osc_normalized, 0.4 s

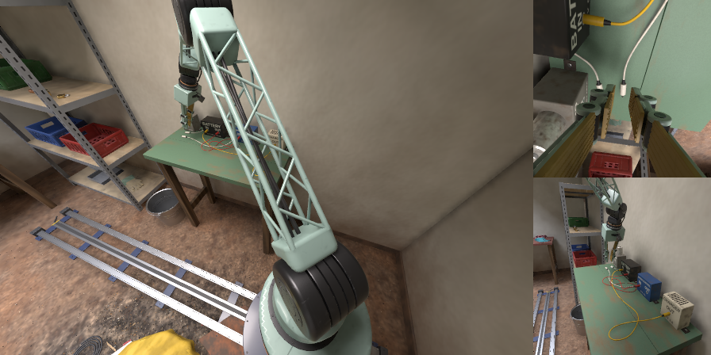R 1051 -274 108, 36 15 -92, -39 92 0, 24. Base. Camera 34 149 628, 47 -53 -70, -75 -66 0

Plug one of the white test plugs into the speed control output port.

[0.191, 0.096, -0.042, -0.003, -0.006, 0.285, 0.73, 0.000, 0.000, 0.000]
